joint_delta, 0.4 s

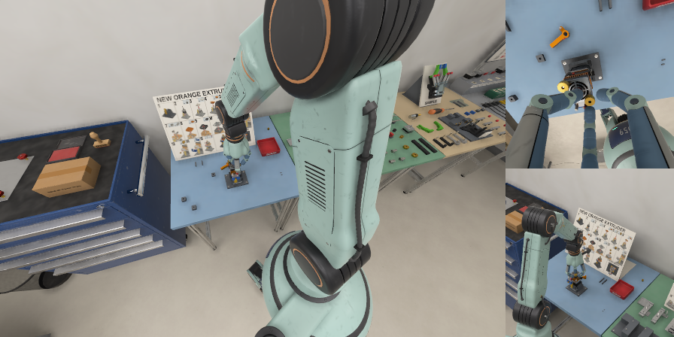R joints 7 11 123 1 39 149, 376 -46 136, 0 0 -100, -92 -40 0, 23, tips 0 -20 146, 17 10 146, -17 10 146. Torso joints 287. Base. Camera 28 164 678, 45 -36 -82, -63 -77 0

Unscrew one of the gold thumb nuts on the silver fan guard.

R500497499500505500501t500500501i500500501m500500501 B500500500
